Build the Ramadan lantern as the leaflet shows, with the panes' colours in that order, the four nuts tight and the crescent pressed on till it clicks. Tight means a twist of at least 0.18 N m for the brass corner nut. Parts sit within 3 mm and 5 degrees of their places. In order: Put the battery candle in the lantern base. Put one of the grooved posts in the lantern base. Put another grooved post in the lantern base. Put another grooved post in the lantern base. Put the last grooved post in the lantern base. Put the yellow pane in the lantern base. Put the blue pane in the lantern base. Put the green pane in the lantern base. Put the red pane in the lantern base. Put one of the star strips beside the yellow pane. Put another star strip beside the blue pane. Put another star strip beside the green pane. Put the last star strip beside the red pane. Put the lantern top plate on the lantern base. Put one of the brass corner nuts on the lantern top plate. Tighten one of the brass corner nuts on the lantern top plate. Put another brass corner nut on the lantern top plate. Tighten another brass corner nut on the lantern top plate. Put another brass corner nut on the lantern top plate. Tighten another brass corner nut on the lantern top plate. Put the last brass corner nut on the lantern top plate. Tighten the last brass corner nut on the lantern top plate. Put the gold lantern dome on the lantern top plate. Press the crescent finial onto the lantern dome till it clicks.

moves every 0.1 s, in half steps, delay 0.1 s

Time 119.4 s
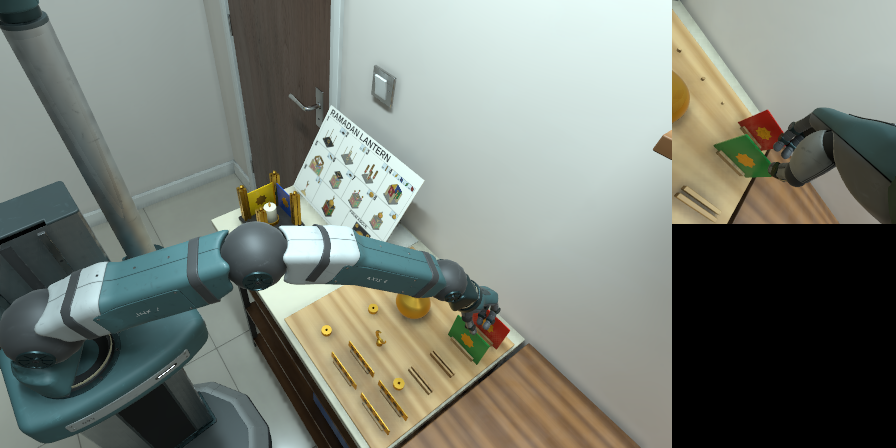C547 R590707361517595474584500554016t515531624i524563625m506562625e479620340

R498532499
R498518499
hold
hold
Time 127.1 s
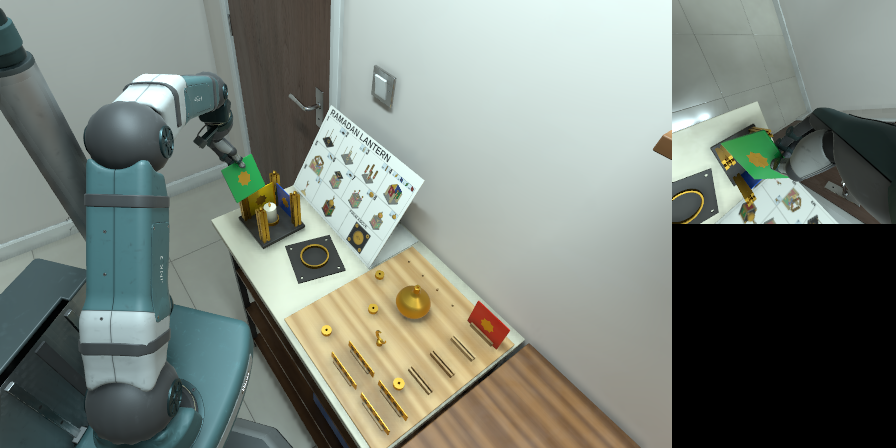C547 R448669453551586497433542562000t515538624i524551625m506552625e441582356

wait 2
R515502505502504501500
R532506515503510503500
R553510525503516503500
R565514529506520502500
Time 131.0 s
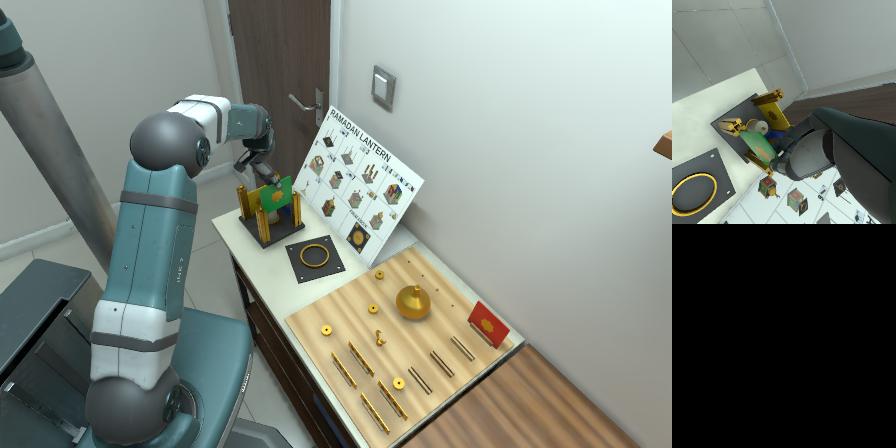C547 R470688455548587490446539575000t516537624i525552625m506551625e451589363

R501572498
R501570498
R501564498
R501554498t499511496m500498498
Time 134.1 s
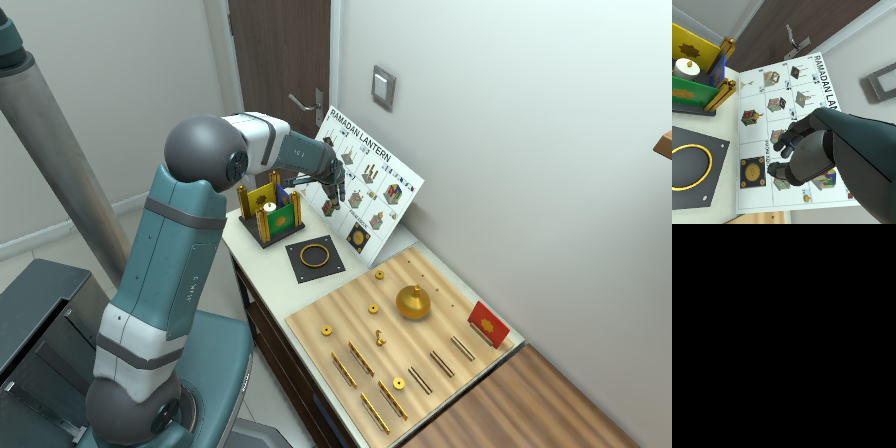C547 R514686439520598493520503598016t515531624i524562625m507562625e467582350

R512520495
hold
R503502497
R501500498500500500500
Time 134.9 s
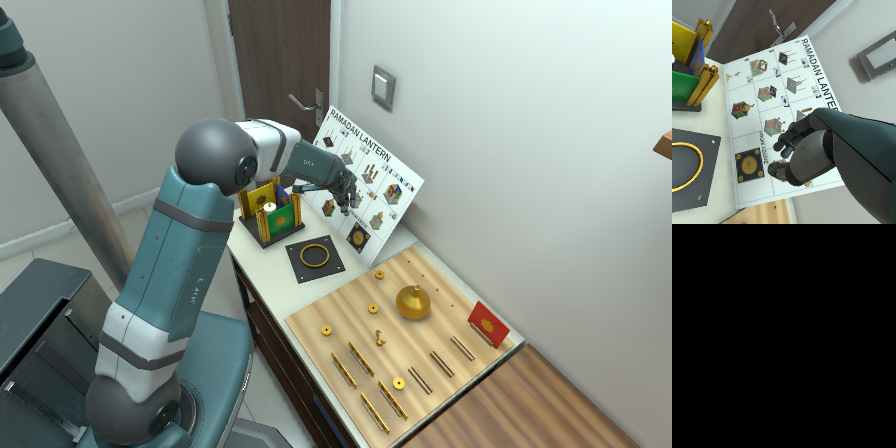C547 R519690437518598495528500596016t515531624i524562625m507562625e469583350

R500498497 B484501443
B481501433
R501500498 B480501429
B480501429
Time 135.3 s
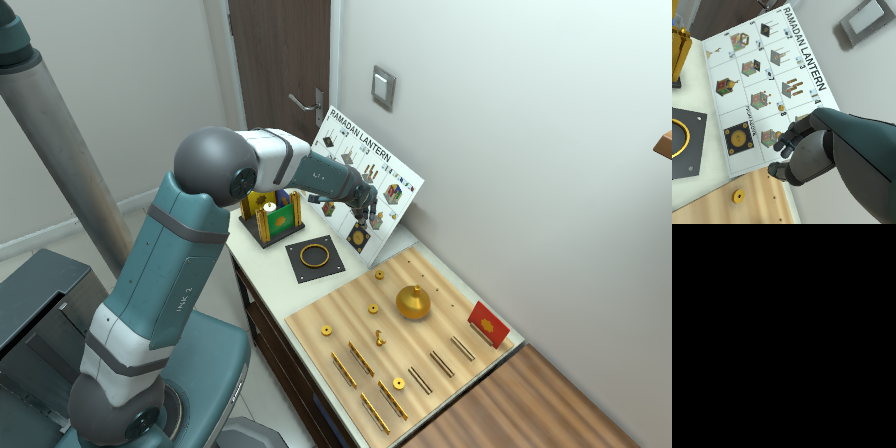C547 R531689423518598492541500591016t515531624i524562625m507562625e470583345

B481501434
B484501446
B488501461
R499498502 B494500479
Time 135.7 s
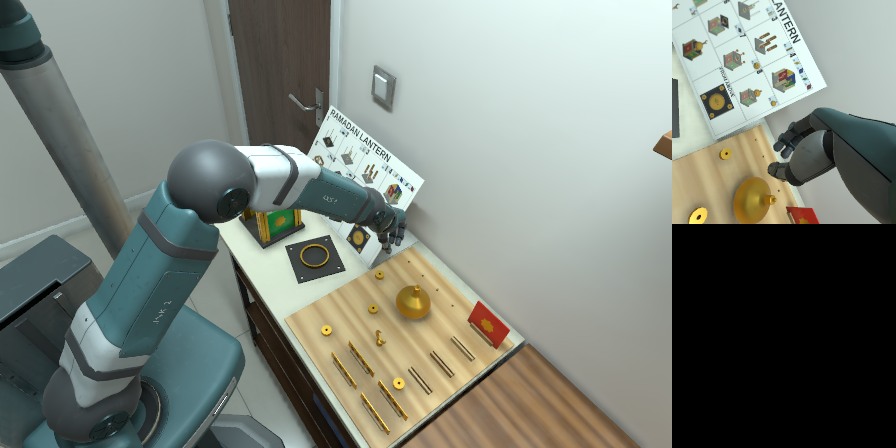C547 R545690404516598489558500582016t515531624i524562625m507562625e470583339

hold
R499500502
hold
hold
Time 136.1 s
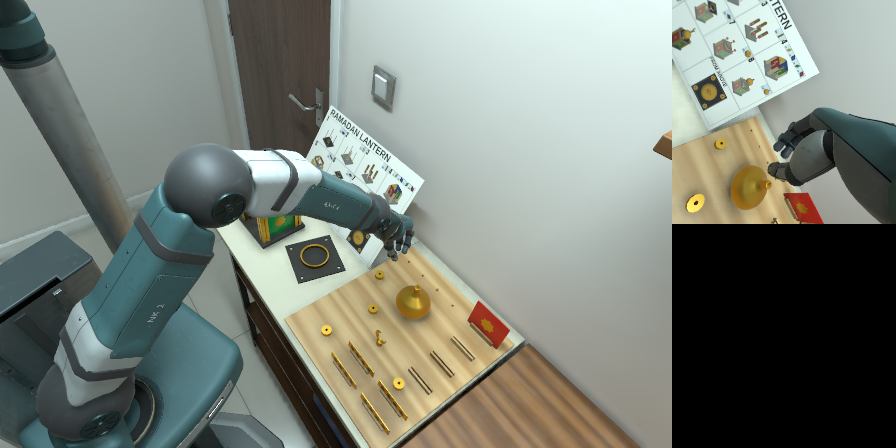C547 R547690400515598489561500580016t515531624i524562625m507562625e470583337

hold
hold
R507484495500502500500
R518472492500504500500
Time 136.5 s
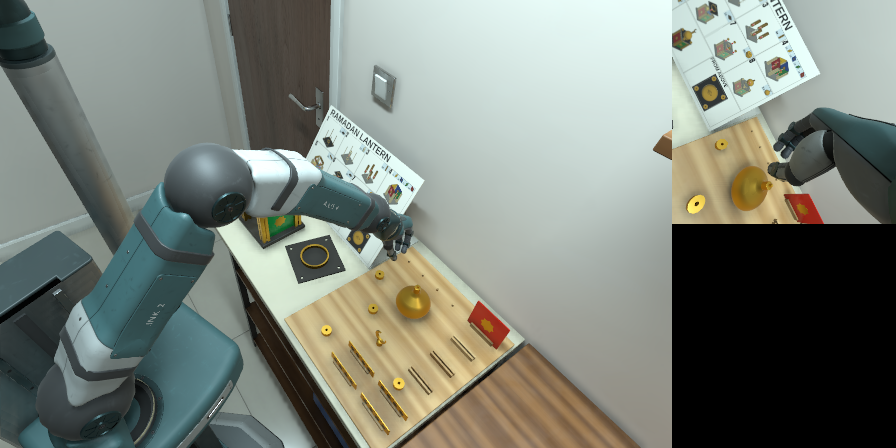C547 R547690400515598489560500580016t515531624i524562625m507562625e470583337

R544480477500508500500
R571502464500512500500
R589518455500514500500
R592522452500516500500
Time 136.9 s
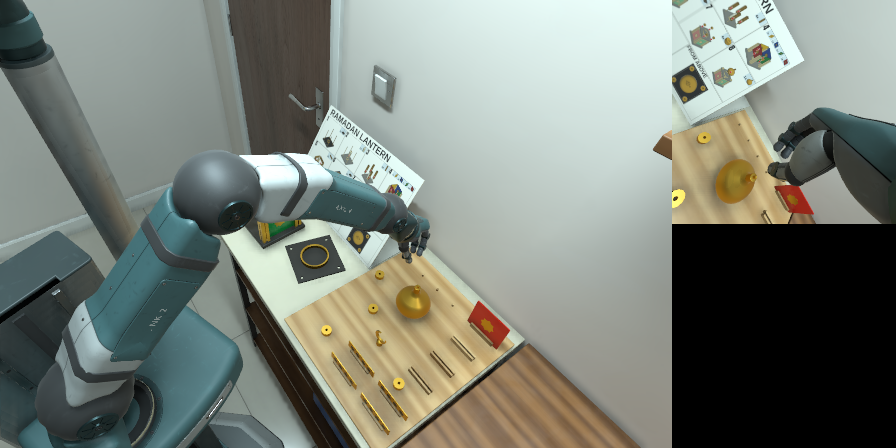C547 R557687395514598488566500575016t515531624i524562625m507562625e472584336

R593522451500516500500
R594522449501514498500
R594522449500514497500
R594524449501514498500
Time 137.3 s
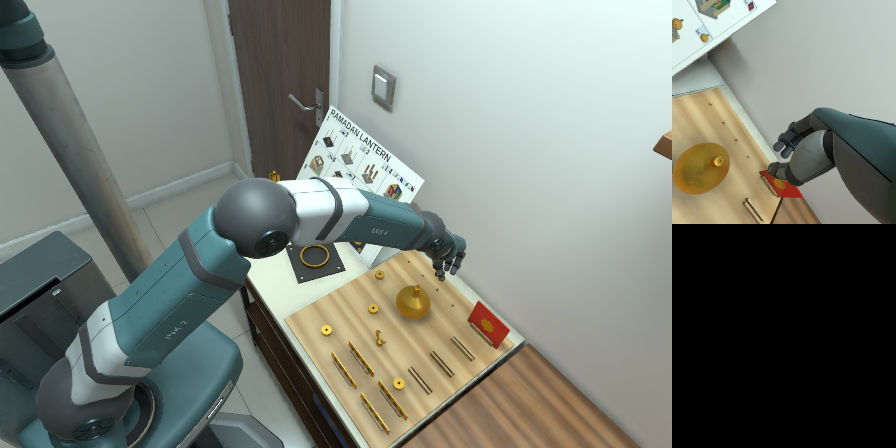C547 R576692386513598486573500568016t515531624i524562625m507562625e483593334

R594522449500514500500
R593524451500512500500
R587526454500510497500
R576528458500510497500
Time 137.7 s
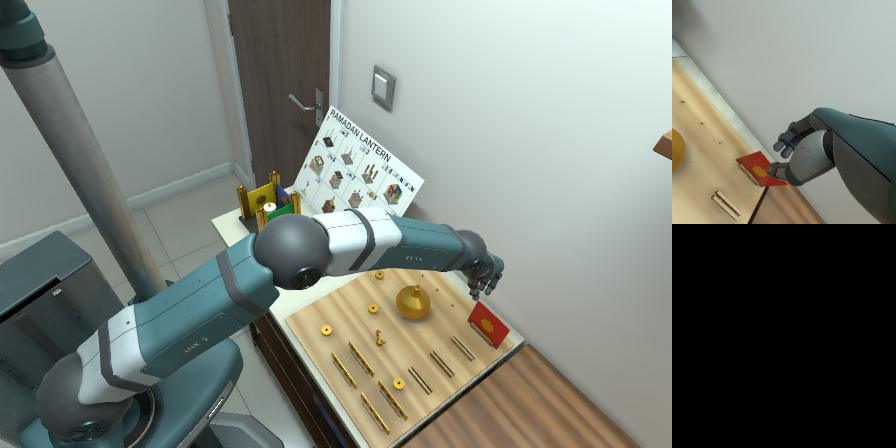C547 R595697376511598485579501561016t515531624i524562625m507562625e493606332

R550532472
R526534485501504498500
R507524495
hold
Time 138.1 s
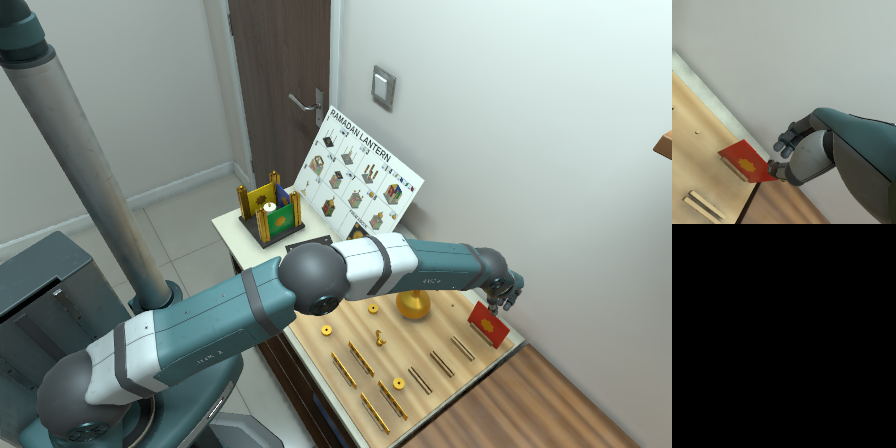C547 R604703371510598485582500557016t515531624i524562625m507562625e500618330

hold
R500500500
hold
R500502500
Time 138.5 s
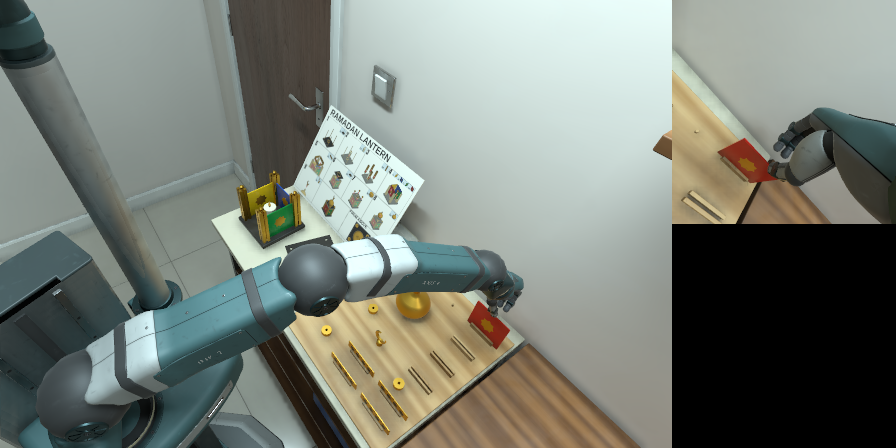C547 R604704371511598485582500557016t515531624i524562625m507562625e500619330

R500514500
R500528500
R500536500
R500536500
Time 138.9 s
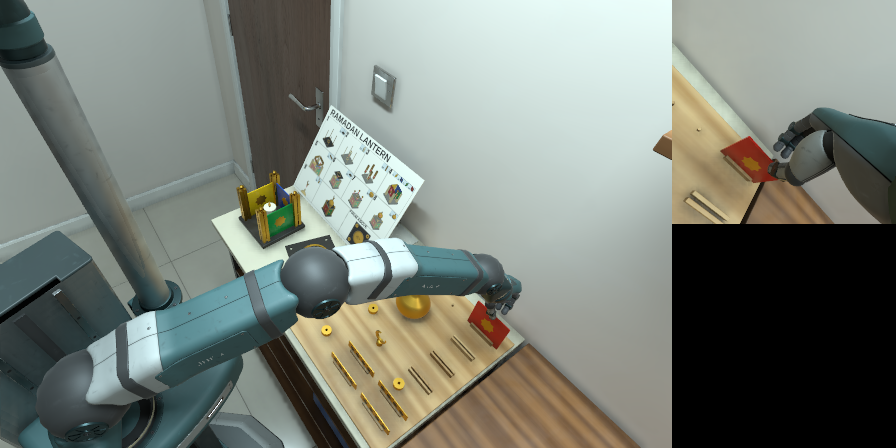C547 R604708371511598485582500557016t515531624i524562625m507562625e500621330

R498532499
R500524500
R500514500
hold
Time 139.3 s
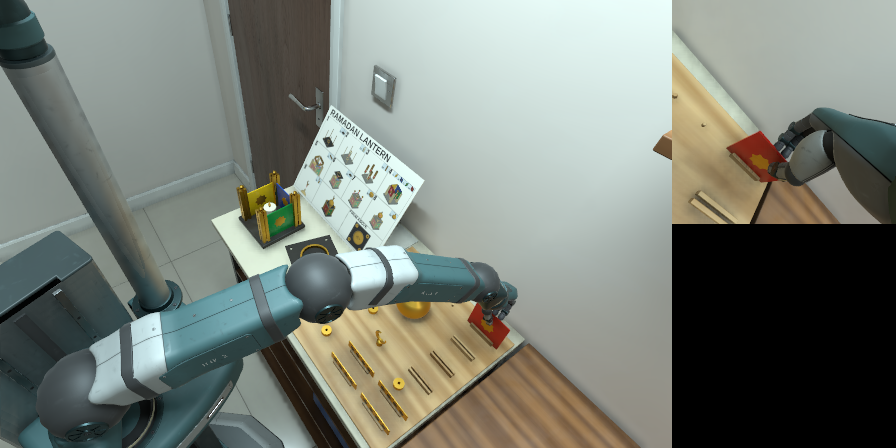C547 R604714371511598485582500557016t515531624i524562625m507562625e501625330

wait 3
Rt500505500i500496500m500495500
hold
Rt500505500i500496500m500495500
Rt500504500i500496500m500495500
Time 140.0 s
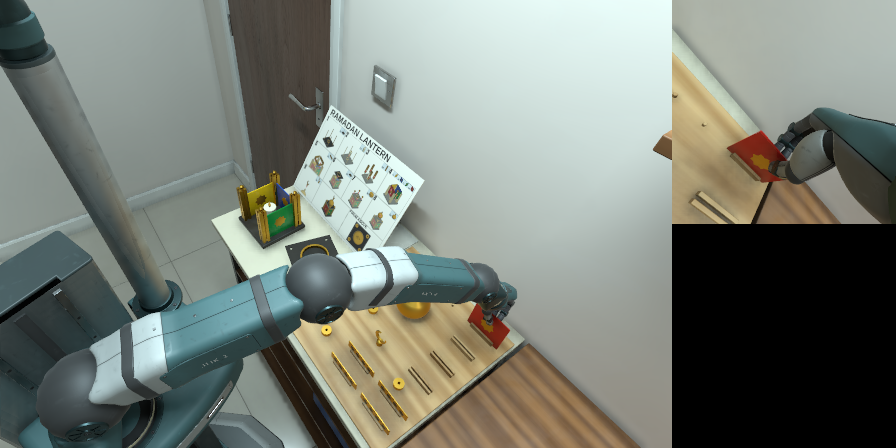C547 R604714371511598485582500557010t515534624i524560625m507558625e501625331

Rt500504500i500496500m500495500
Rt500504500i500496500m500495500
Ri500495500m500498500
Rt500500499m500500499
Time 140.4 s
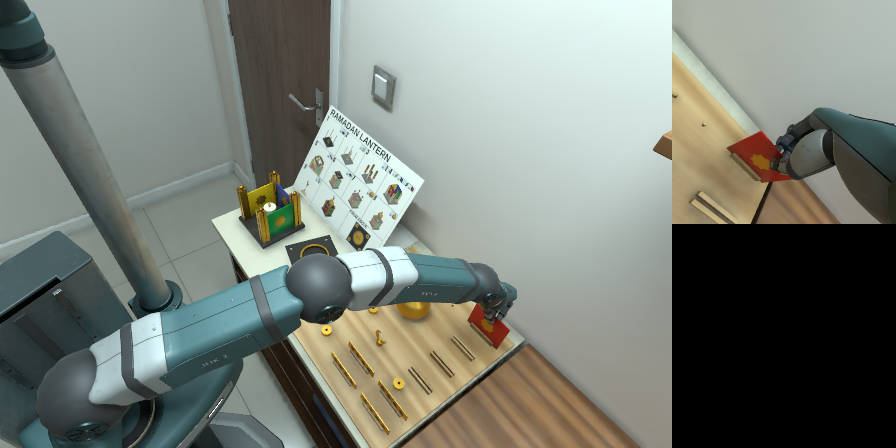C547 R604714371511598485582500557002t515538625i524555625m507554626e501625331

Rt500504499i500500499m499497499
Rt501509497i499499499m499495498
R498498499t501511497i499498499m499494498
R498484499i499497499
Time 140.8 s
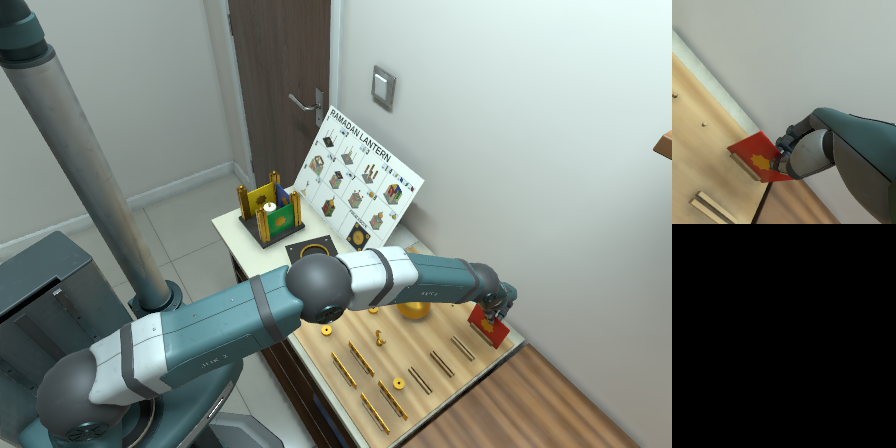C547 R604714371511598485582500557000t515538624i524554625m506553626e501625331

R498466499
R496448499
R487438500499498502500
R465426501497496503500
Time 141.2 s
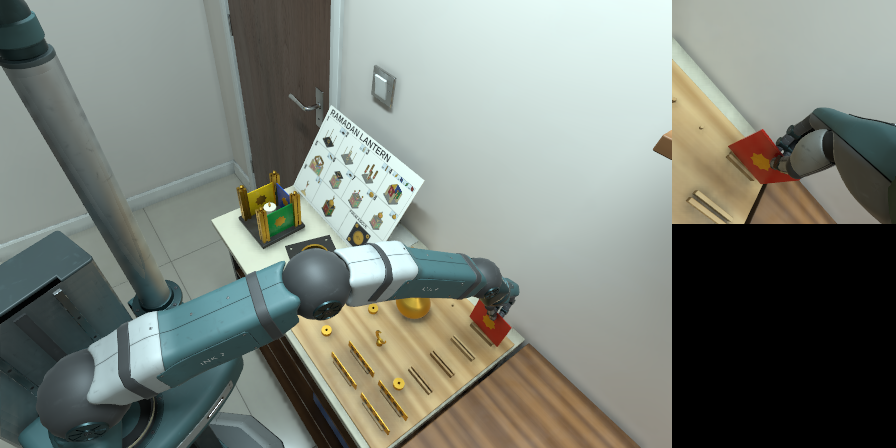C547 R603708371511598485582500557000t515539624i524554625m506552626e500621330

R442418503497494503500
R428414504497494503500
R424414503497494503500
R424416503498494506500
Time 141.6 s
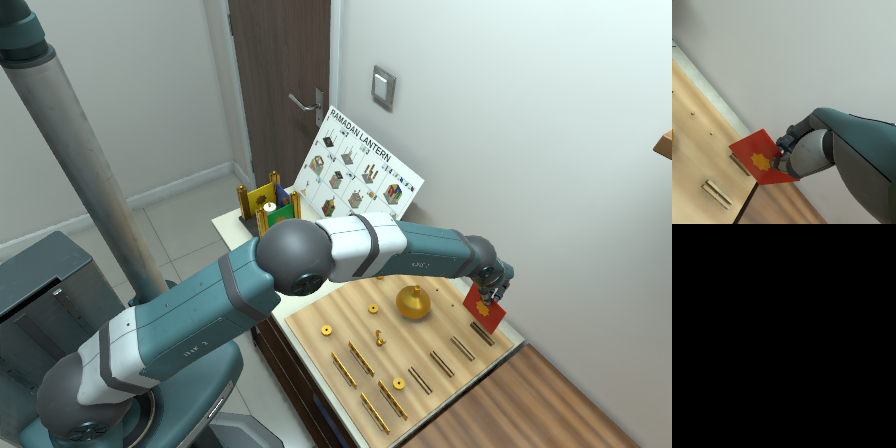C547 R593692371511598484580501560000t516539624i524554625m506552626e493603329

R425416504498494506500
R425418504498494506500
R431430504496494505500
R448464502496494505500
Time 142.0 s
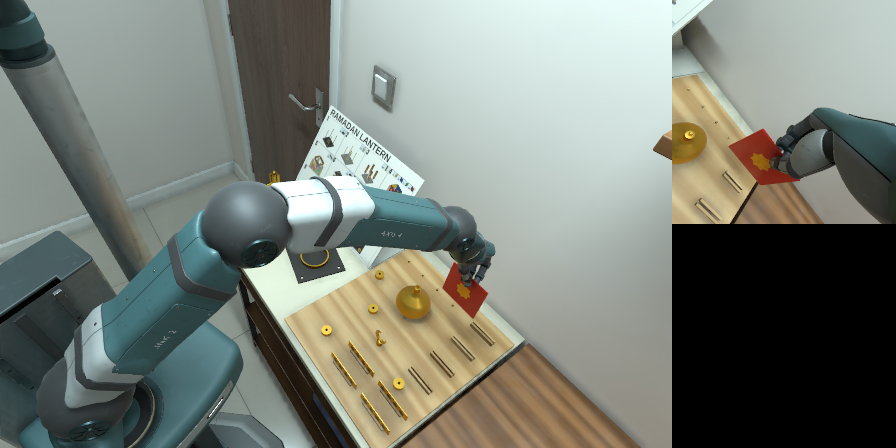C547 R578675372509598483577504564000t516539624i524554625m506552626e480586326

R469500502
R487512502
hold
Rt499509497i499496498
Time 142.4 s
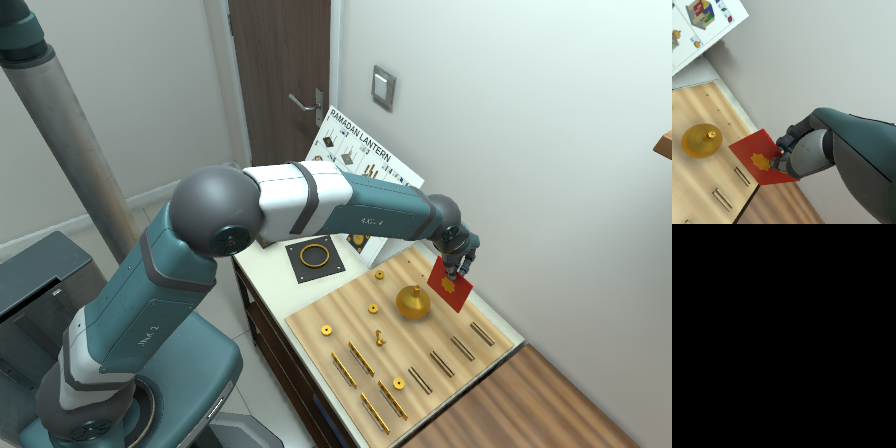C547 R571672372508598481575506566000t516539624i524554625m506552626e475581325

hold
hold
B496500500
B489500501
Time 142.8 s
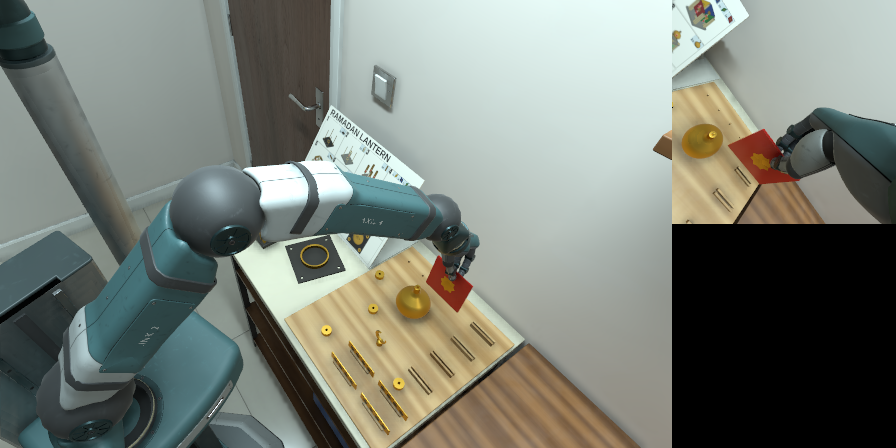C547 R571672372508598481575507566000t515539624i524554625m506552626e475581325

B479500501
B471500501
B463500501
B455500502
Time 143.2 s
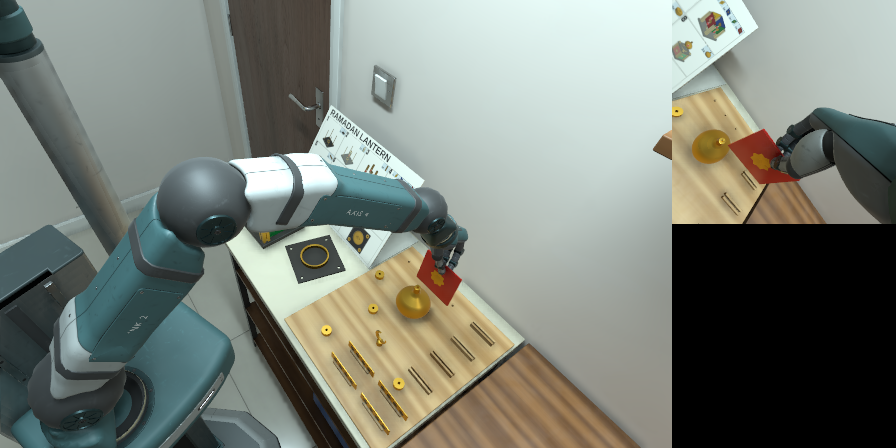C547 R565672377508598481575507566000t515539624i524554625m506552626e469581330

B448500503
B442500504
B437500505
B432500505
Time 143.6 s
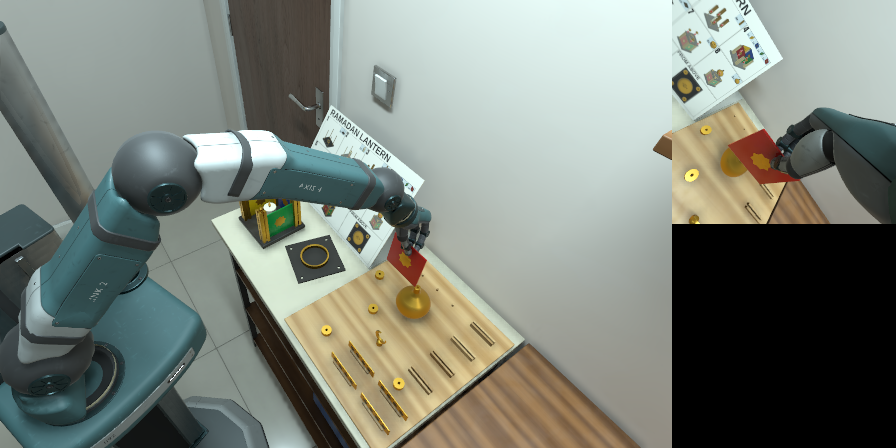C547 R547672391508598482574507567000t515539624i524554625m506552626e452581342

B429500506
B427500507
B425499507
B424499506
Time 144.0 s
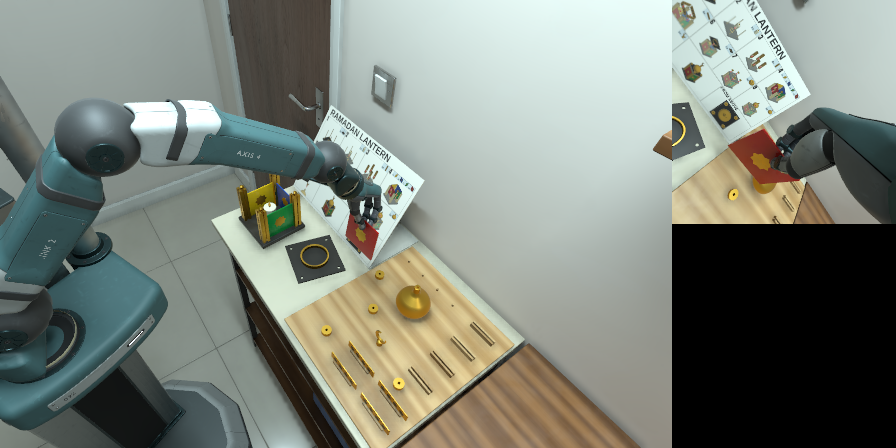C547 R523672409508598482573507568000t515539624i524554625m506552626e428581359

B425500505
B426500504
B429500506
B433499506
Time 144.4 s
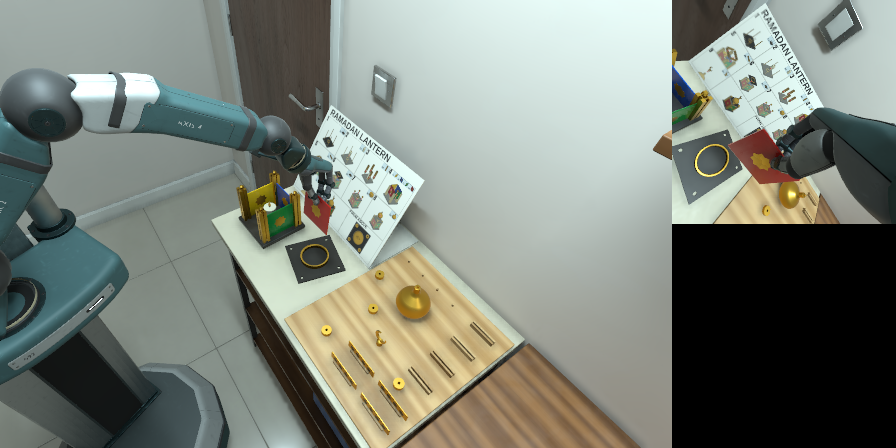C547 R496672429509598482572507569000t515539624i524554625m506552626e403581378

B438500505
B443500504
B450500503
B457500504
